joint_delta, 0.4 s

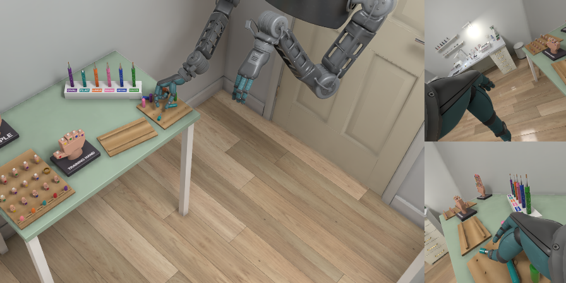R joints -30 20 -5 104 -44 -35 138, 418 -359 810, 72 25 -65, 32 -95 0, 10, tips 15 29 125, 15 64 126, 6 44 74, -10 40 66. L joints 25 -9 -37 120 -16 -115 29, 459 -3 1138, 0 0 -100, -100 0 0, 96, tips 15 12 123, 21 -106 124, 4 -106 125, -13 -107 122. Torso joints 468. Base. Camera 1612 474 2301, -58 -29 -76, -52 85 7

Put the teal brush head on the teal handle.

R501495502494495506501501t500500500i500501500m500500499r500500500 B500500500
